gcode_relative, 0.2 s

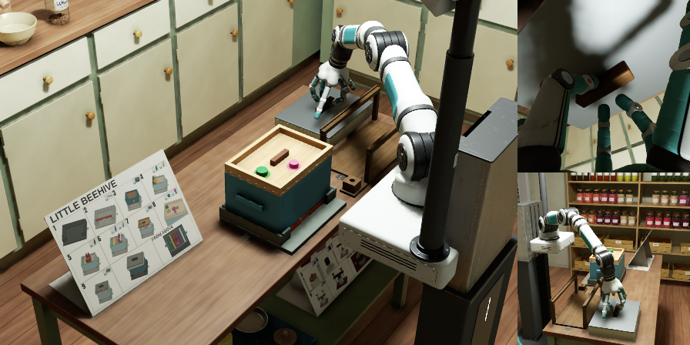R 653 -488 77, 24 0 -97, 97 2 24, 34, tips 0 -25 146, 113 -37 129, 15 20 146, -14 20 146, -113 -36 129. Base. Camera -608 1546 1488, 49 -65 -58, -80 -60 0

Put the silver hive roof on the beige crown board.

G91 G1 X0.1 Y0.3 Z-10.6 A0.0 B0.0 C0.0 S34.0
